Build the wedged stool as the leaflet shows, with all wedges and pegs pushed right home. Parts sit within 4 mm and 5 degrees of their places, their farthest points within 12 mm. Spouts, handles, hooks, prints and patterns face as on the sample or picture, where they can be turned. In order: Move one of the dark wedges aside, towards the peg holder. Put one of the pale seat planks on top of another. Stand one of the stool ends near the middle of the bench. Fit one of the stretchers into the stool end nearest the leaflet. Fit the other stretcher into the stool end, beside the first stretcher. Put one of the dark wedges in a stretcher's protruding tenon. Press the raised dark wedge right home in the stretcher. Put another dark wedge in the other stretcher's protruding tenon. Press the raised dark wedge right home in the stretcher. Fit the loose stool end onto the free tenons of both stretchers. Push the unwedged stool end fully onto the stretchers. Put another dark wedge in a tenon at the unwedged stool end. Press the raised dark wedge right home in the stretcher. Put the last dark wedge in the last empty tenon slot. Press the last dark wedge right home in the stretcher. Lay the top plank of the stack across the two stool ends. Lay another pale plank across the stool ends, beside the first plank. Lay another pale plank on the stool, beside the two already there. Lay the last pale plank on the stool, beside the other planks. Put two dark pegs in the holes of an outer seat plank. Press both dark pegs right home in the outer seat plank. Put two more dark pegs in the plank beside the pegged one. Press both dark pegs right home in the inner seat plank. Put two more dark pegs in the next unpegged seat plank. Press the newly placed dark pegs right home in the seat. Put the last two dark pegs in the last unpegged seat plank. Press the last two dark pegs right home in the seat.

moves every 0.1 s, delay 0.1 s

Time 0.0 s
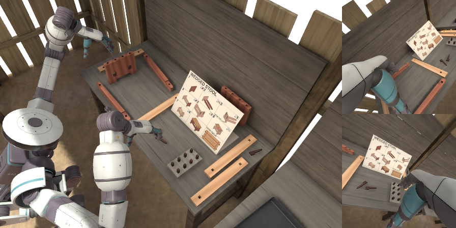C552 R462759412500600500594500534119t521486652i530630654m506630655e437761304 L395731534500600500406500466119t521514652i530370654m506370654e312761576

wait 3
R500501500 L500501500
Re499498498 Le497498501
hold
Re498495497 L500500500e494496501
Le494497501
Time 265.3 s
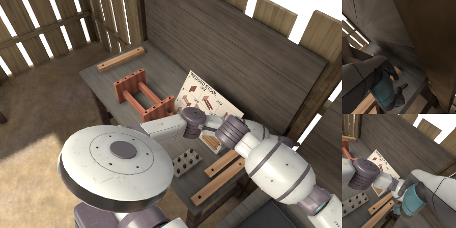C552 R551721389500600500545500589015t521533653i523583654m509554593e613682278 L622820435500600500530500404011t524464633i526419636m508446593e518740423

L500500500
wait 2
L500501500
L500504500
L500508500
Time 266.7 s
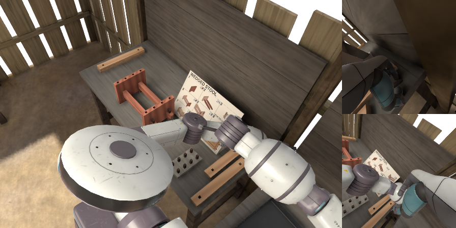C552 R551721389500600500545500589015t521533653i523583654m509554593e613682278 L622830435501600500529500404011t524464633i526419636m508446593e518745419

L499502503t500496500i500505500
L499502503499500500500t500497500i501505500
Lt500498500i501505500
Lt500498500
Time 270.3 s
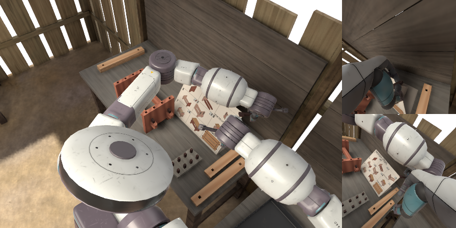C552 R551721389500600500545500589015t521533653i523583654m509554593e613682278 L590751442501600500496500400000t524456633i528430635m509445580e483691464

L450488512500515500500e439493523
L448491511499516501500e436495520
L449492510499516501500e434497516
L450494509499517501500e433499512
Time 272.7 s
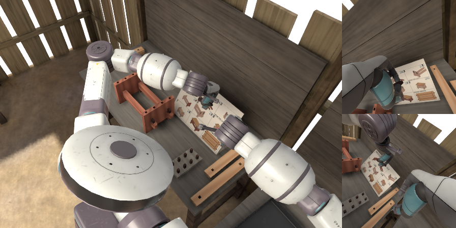C552 R551721389500600500545500589015t521533653i523583654m509554593e613682278 L541742451500600499443500418000t524456633i528430635m509445580e418690477

B499509500
B499511500
B499513500
B498514500
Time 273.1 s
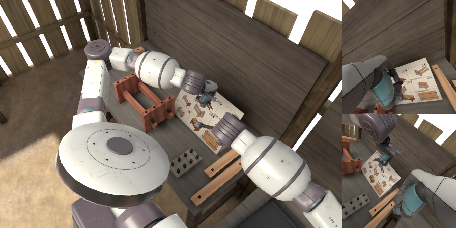C552 R548721392500600500545500589015t521533653i523583654m509554593e611682281 L538742454500600499443500418000t524456633i528430635m509445580e415690479

B498516500
B498519500
B498521500
B497523500
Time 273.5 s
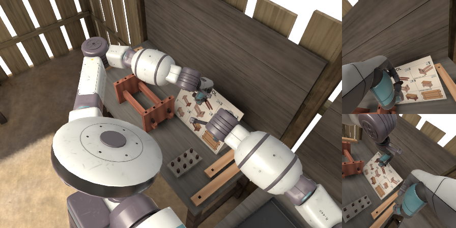C552 R544721397500600500545500589015t521533653i523583654m509554593e606682286 L533742459500600499443500418000t524456633i528430635m509445580e410690484

L500500501 B497525500
B497527500
B497528500
B497529500
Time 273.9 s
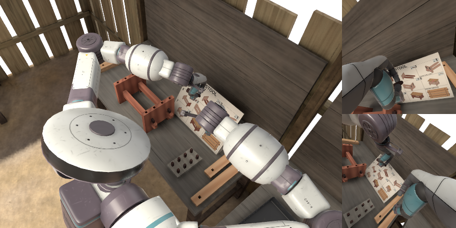C552 R536721405500600500545500589015t521533653i523583654m509554593e598682294 L526742467501600499443500418000t524456633i528430635m509445580e403690492

B497531500
B497533500
B497534500
B496535500
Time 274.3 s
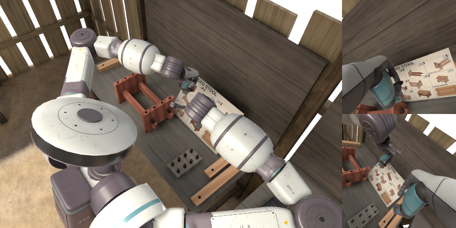C552 R527721414500600500545500589015t521533653i523583654m509554593e589682303 L517742476500600499443500418000t524456633i528430635m509445580e394690501

B496536500
B496537500
B496538500
B496539500
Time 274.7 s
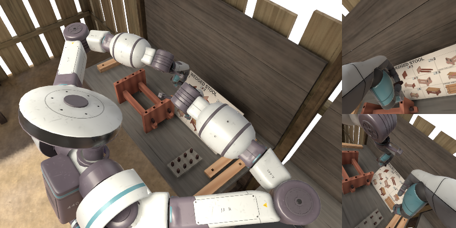C552 R516721425500600500545500589015t521533653i523583654m509554593e578682314 L506742487501600499443500418000t524456633i528430635m509445580e383690513

B496540500
B496540500
B496540500
B495541500
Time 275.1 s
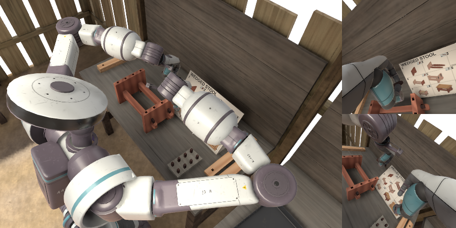C552 R504721438500600500545500589015t521533653i523583654m509554593e566682327 L494742500501600499443500418000t524456633i528430635m509445580e371690525

B495541500
B496541500
B496541500
B496541500
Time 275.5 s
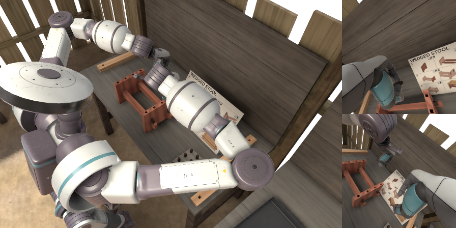C552 R491721450500600500545500589015t521533653i523583654m509554593e554682339 L481742512501600499443500418000t524456633i528430635m509445580e359690537

B496541500
B496541500
B495540500
B495539500
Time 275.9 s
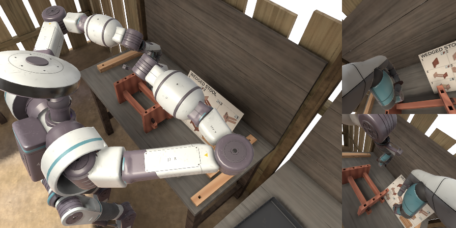C552 R479721463500600500545500589015t521533653i523583654m509554593e542682352 L469742525501600499443500418000t524456633i528430635m509445580e347690550

B496539500
B496538500
B496537500
B496536500
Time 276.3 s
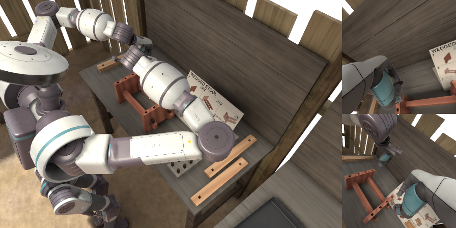C552 R467721475500600500545500589015t521533653i523583654m509554593e530682364 L457742537501600499443500418000t524456633i528430635m509445580e335690562

B497535500
B497533500
B497532500
B497531500
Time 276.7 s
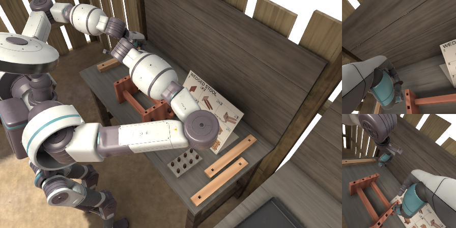C552 R457721486500600500545500589015t521533653i523583654m509554593e520682375 L447742548501600499443500418000t524456633i528430635m509445580e324690573

B497529500
B497527500
B497526500
B497524500
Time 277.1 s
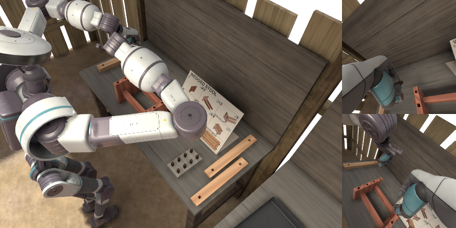C552 R448721495500600500545500589015t521533653i523583654m509554593e511682384 L438742557501600499443500418000t524456633i528430635m509445580e315690582

B497522500
B498520500
B498519499
B499517500
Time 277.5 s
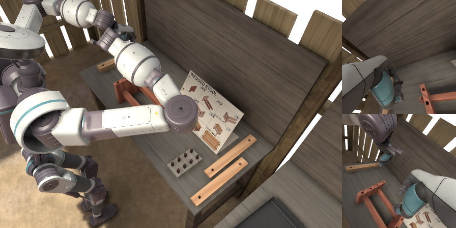C552 R441721502500600500545500589015t521533653i523583654m509554593e504682391 L431742564501600499443500418000t524456633i528430635m509445580e308690589

B499514500
B499512500
B499510500
B499508500
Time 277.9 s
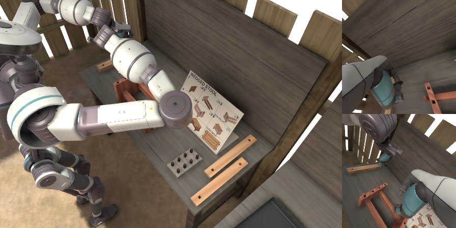C552 R437721507500600500546500589015t521533653i523583654m509554593e499682395 L427742569501600499443500418000t524456633i528430635m509445580e304690594

B499506500
B499504500
hold
hold
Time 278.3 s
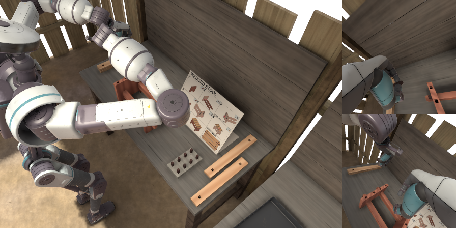C552 R435721509500600500546500589015t521533653i523583654m509554593e497682397 L425742571501600499443500418000t524456633i528430635m509445580e302690596

Lt502494498i501507497m500499499
hold
hold
hold
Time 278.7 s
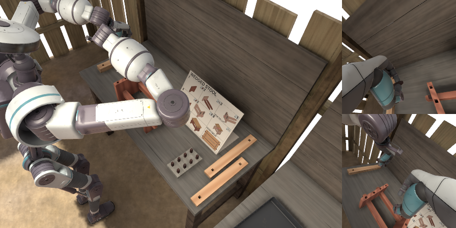C552 R435721508500600500546500589015t521533653i523583654m509554593e497682397 L425742570500600499443500418000t525456633i528431635m509444579e302690596

R501500506498500500500t500501500i500499500 L500501499501502500500
R504500513496499500500t500503500i500497500 L502503497502504501500
R508500524493498500500t501514497i502487497m500500497 L504506496504508501500
R513500534490497500500t500501500i500499500m499500500 L506509495506511502500
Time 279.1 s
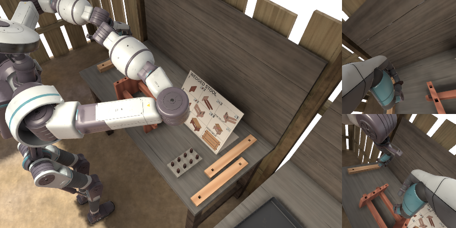C552 R435721511500600498545502589014t521534653i523582655m509554593e497682400 L425743570500600501441501420000t525457633i528431635m509444579e303690596

R517500544488497501500t500496501i499504501m500500501 L506511493508514502500
R521500550487497501500e490490549 L507512492509516502500
R523501552486497500500e487489552 L507513491510516502500
R523500552487496500500i500501500e484490554 L507513490510516502500
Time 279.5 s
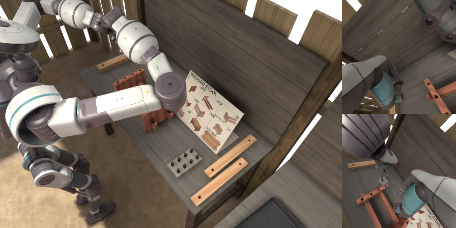C552 R443721527499598480541519589012t521535653i523581655m509554593e494679418 L428747567498599512426507433000t525457633i528431635m509444579e305692596

R522502551487496500500e481493555 L506514490509517503500
R520501550487496500500 L506512491509517503500
R512500546486496499500 L507511491509517502500
R502501541485496499500 L506514491509517502500e503501500
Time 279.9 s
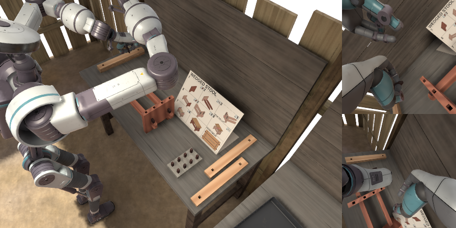C552 R452721548499592460536538586014t521534653i523582655m509554593e486675442 L431752564499596527411511455000t525457633i528431635m509444579e307693596

R491501535484495499500 L506513491509517502500
R484502531483495500500 L506512491509516502500
R479504527483495500500e454492554 L505513490509516503500
R479507525483495500500e451492551 L506513490509517503500
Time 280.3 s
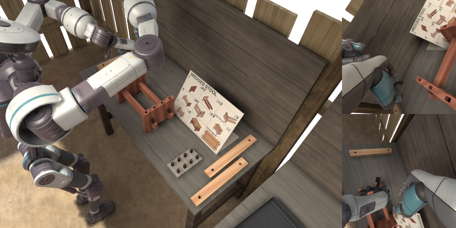C552 R450721563502579439530558576014t521534653i523582655m509554593e470673467 L434758561503592540403512480000t525457633i528431635m509444579e309694596

R482513522486496499500 L506512491509517502500
R486526518489497499500 L505514491509517502500
R493536513492497500500 L506513492509517502500
R498544509495498500500 L507512492509516502500
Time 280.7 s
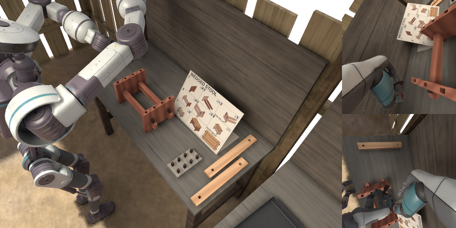C552 R442727572506564423526573563014t521534653i523582655m509554593e451675486 L436763557511585551401509506000t525457633i528431635m509444579e311696596

R501549504497499500500e493525509 L506513492508515503500e504499500
R501547500e498522504 L505510493507513502500e504497501
R501537496499499499500 L503506495505509501500
R500528494 L501504496503506501500
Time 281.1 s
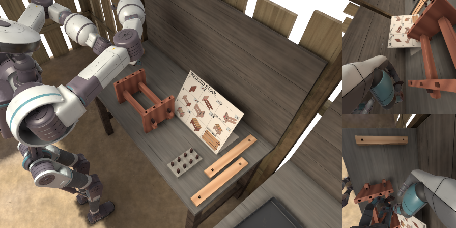C552 R442746574507559419525577558014t521534653i523582655m509554593e447686491 L439768555520579558404504529000t525457633i528431635m509444579e313696596

R500517493500500500500 L500502498
R501509494
hold
hold
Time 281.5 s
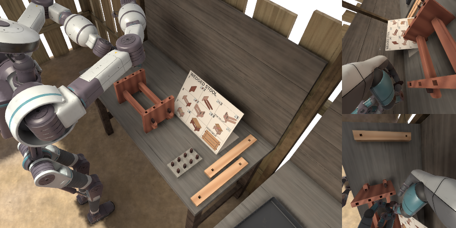C552 R442754571508558419525578558014t521534653i523582655m509554593e449690490 L440769554523578559406502534000t525457633i528431635m509444579e313696596

R500500500
hold
hold
hold
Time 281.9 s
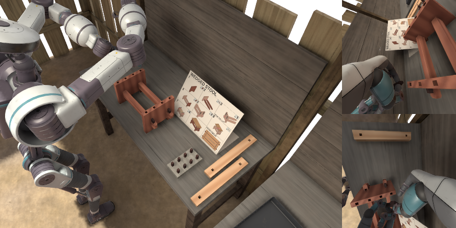C552 R442755571507558419525578558014t521534653i523582655m509554593e450690489 L440769554523578559406502534000t525457633i528431635m509444579e313696596

L501500500
R500499500 L501500499
hold
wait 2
R500501498501499500500
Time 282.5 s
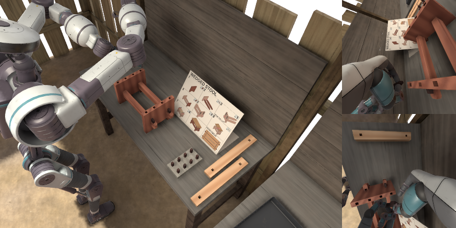C552 R442754571507558419525578558014t521534653i523582655m509554593e450690489 L440769553523578559406502534000t525457633i528431635m509444579e313696596

R500502495
R500504491502499500500
R500505488502499501500
R500506487502499501500
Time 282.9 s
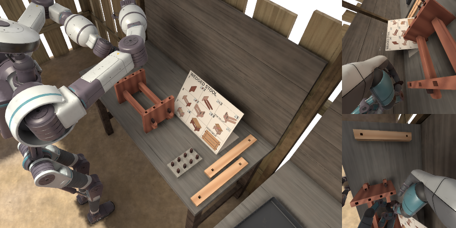C552 R442755569509560420524576560014t521534653i523582655m509554593e453690487 L440769553523578559406502534000t525457633i528431635m509444579e313696596

R500506488
R500505492
R501504496
R500502499
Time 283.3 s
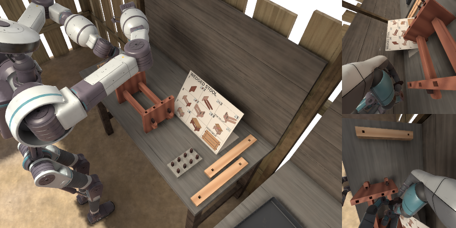C552 R442758564509561422523575562014t521534653i523582655m509554593e459691482 L440769553523578559406502534000t525457633i528431635m509444579e313696596

hold
Rt500502500i500499500
Rt500505500i500496500
Rt500505500i500496500
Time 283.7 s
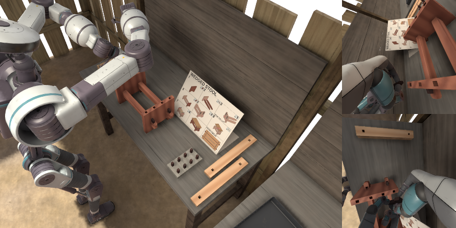C552 R442759564509561421523576561012t521535653i523582655m509554593e459692482 L440769553523578559406502534000t525457633i528431635m509444579e313696596

Rt500505500i501495500
Rt500504500i501495500
Rt500504500i501495500
Rt500504500i500495500
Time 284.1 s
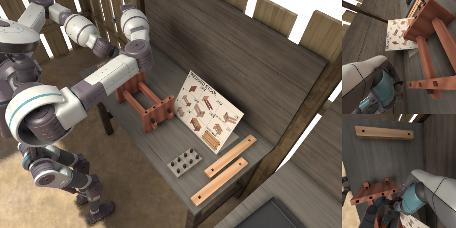C552 R442758564509561421523576561003t522541653i524575655m509554593e459692482 L440769553523578559406502534000t525457633i528431635m509444579e313696596

Rt500505500i500496500
Rt500501500i500499500
Rt501508497i502492497m500500498
Rt502516494i503484494m500499496
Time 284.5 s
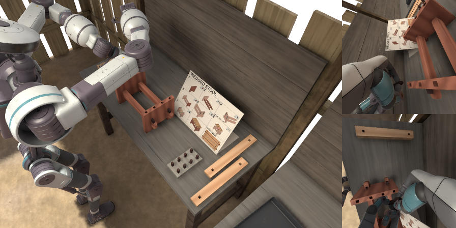C552 R442758564509561421523576561000t521543654i524573655m509554593e459692482 L440769553523578559406502534000t525457633i528431635m509444579e313696596

Rt502521492i503479492
Rm500500496
Rt502520493i504479492m500500496
Rm500500496
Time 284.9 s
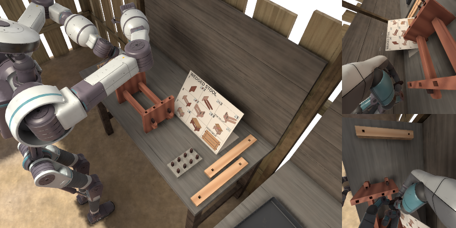C552 R442759564509561421523576561000t521545653i524571655m509554587e459692482 L440769553523578559406502534000t525457633i528431635m509444579e313696596

Rm500500496
hold
Rm500500496
hold
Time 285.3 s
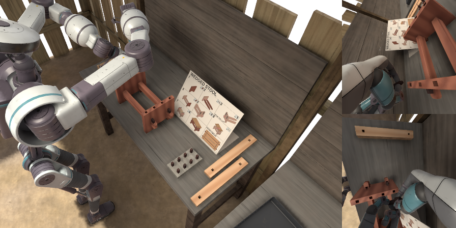C552 R442759564509561421523575561000t522545653i525571655m509554583e459692482 L440769553523578559406502534000t525457633i528431635m509444579e313696596

Lt501496498i501505497
Rm500501498 Lt500499499i500502499
Lt500501500i500499500
hold
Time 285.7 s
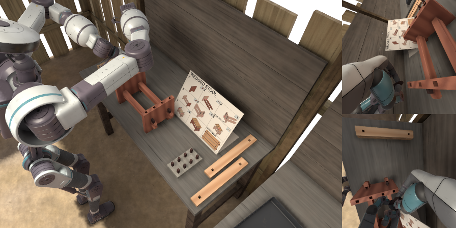C552 R442759564509561421523575561000t522545653i525571655m509554579e459692482 L440769553523578559406502534000t525457633i527431635m509444579e313696596

Lt500501500i500499500
Lt500501500i500499500
Lt500503500i499497500
Lt500507500i499491500m500501504
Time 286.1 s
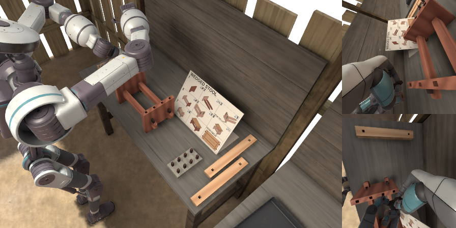C552 R442758564509561421523576561000t521545653i525571655m509555579e459692482 L440769553523578559406502534002t524459633i527429635m509444579e313696596

Lt500509500i499489500m500502509
Rt504520493m500501500 Lt500510502i499489500m500502509
Lt500505500m500500507
Li499497500m500500505
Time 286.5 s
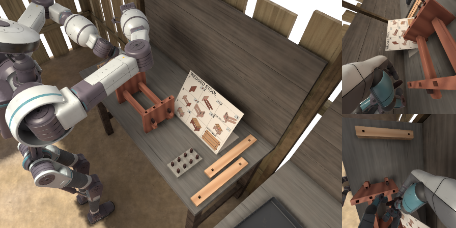C552 R442758564509561421523576561000t521545653i526571655m509555579e459692482 L440769553523578559406502534018t524469634i526416635m509446588e313696596

Lm500500504
hold
hold
L499497498
Rt505520493 L498494495
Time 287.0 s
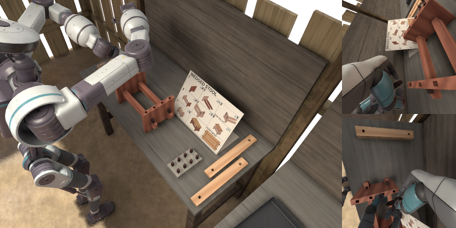C552 R442758564509561421523576561000t521545653i526571655m509556579e459692482 L440769553523578559406502534019t524470633i525415635m509446592e313696596

L497489491
L496486489
L496487491
L497491493
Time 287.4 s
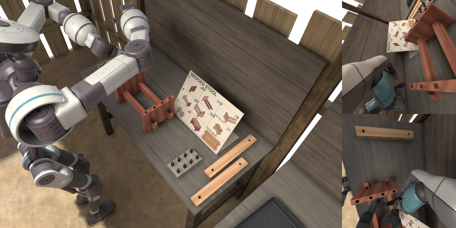C552 R442758564509561421523576561000t521545653i526571655m509556579e459692482 L439765550523578559406502534019t524470633i525415635m509446592e314694596

L499496497
hold
hold
R503495502 L498495499499500500500
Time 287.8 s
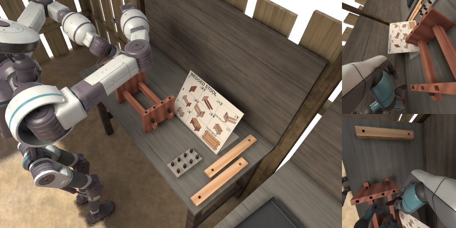C552 R442759564509561421523576561000t521545653i526571655m509556579e459692482 L438762548523578559406502534019t524470633i525415635m509446592e314693596

R506488505e497490502 L495489499498499500500
R511478511501500499500 L490482505496497500500
R515471515 L484477512494495501500e474485499
R520463520501501499500 L479471523490492501500e461483497
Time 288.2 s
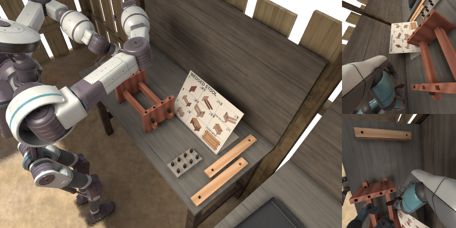C552 R445754566509562422523575562000t521545653i526571655m509556579e457688483 L436758549521579557405503532019t524470633i525415635m509446592e311692596

R522459521502501499500t506520493i502480492 L476467532487490501500e450485495
R519460517502501498500 L473467537486489501500e448489492
R515464510503502496500 L473467539486489501500
R506472497506505494500 L473467538486489502500
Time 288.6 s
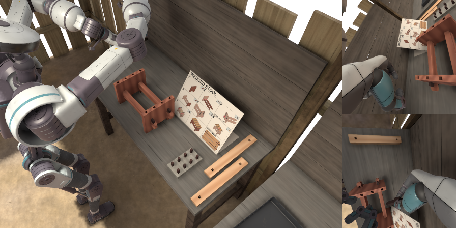C552 R454737574508563423525573563000t522545653i524571654m509556579e450680488 L426745560513588545402506518019t524470633i525415635m509446592e291685594

R497479483508507493500 L474467539486489502500
R489486470510508492500 L475468537486489502500
R482490462511509491500e537480458 L474469536486489502500
R479493458511510490500e533479458 L473468537487489502500
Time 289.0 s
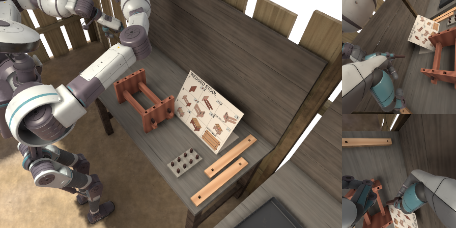C552 R453728569508571430538563568000t523545653i524571654m509556579e460673478 L414732576506596527400506501019t524470633i525415635m509446592e273685589

R476493458512511490500e527481461 L473468539487489502500
R476495458512511490500e522485465 L475472536487490502500
R477493459512511490500e513474469 L479475531489491501500
R477495458511511490500e506465472 L485483522492494501500
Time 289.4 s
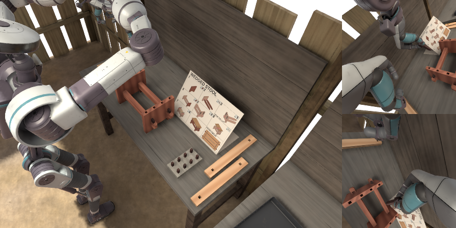C552 R444725552511581443557542571000t523545653i524571654m509556579e472664461 L402719591501600508401503485019t524470633i525415635m509446592e263685585

R477495457511511490500e503467475 L490490514495496501500
R476494458511511490500e498466479 L495495507
R477495459511511490500t503521492e491460482 L499498502500499501500
R477500465510510491500e489469491
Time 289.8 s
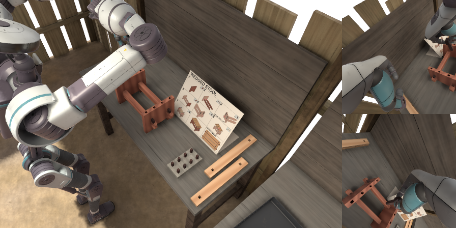C552 R434723535516588456572519566000t523545653i524571654m509556579e474650450 L397713597501600499402500478019t524470633i525415635m509446592e261686584

R478506474509509492500e485475501
R479520490506507494500e479481516
R481528505504505495500e477492528
R481537518502504497500e480510538 L500500502
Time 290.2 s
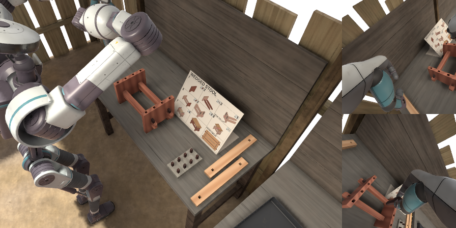C552 R425726524522592467581501558000t522545653i524571655m509556579e467638449 L398713597500600499402500478019t524470633i525415635m509446592e261686584

R482543526502502498500e481522543
R483545528502501499500e483529542
R484546527502501499500e493549539
R484544527503501499500e502570535
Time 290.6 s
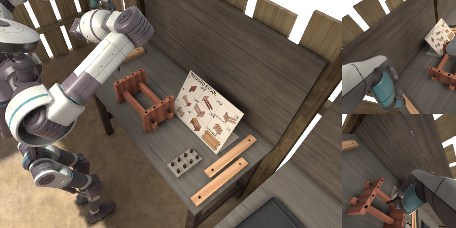C552 R417743534525592469584496555000t522545653i524571655m509556579e459646467 L398714598500600499402499478019t524470633i525415635m509446592e261685584

R485546525503501499500e504583530
R488548520502501499500e504586522
R493548514502501498500e503583512
R497547505e505578502
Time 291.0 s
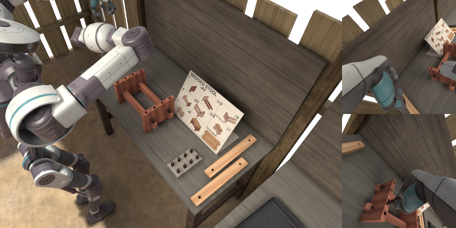C552 R411763544525592471585494553000t522545653i524571655m509556579e460677479 L398713597500600500402500478019t524470633i525415635m509446592e261685584

R502542497e507566493
R506535493e508551489
R506526493e506532490
R505515495e505517493
